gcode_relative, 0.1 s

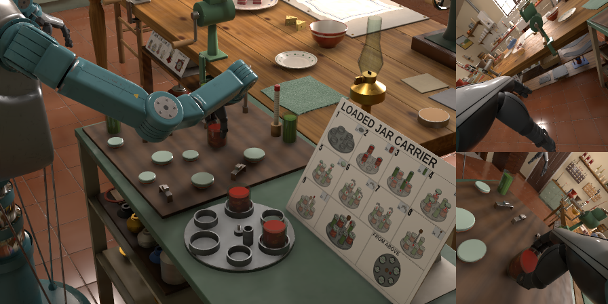R 548 -289 61, 0 0 -100, 27 96 0, 50, tips 16 15 124, 21 81 125, 4 79 125. L 435 333 137, 0 0 -100, -97 -23 0, 96, tips 15 12 123, 21 -106 124, 4 -106 125. Base. Camera -605 -1576 1036, 58 63 -52, 73 -68 -1

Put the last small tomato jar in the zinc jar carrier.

T1 G91 G1 X-2.4 Y-1.9 Z3.8 A0.0 B0.0 C0.5 S33.1
T1 M100 (thumb) 1.0 6.5 -3.6
T1 M100 (index) -0.5 -4.9 -2.1
T1 M100 (middle) 0.0 -2.7 -1.0
